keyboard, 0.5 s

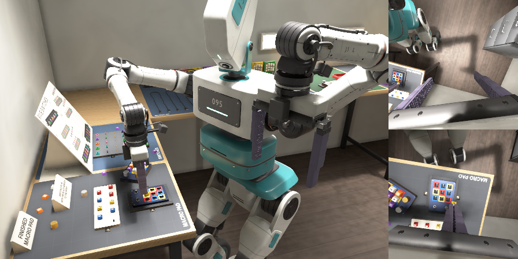R -170 620 850, 4 100 -4, 27 -5 -96, 3. L 181 366 580, 0 100 0, 65 0 -76, 128. Base. Camera 1492, 0 43 90, 100 1 0

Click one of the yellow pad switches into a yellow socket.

R> d37 f25 w30 l1 x2
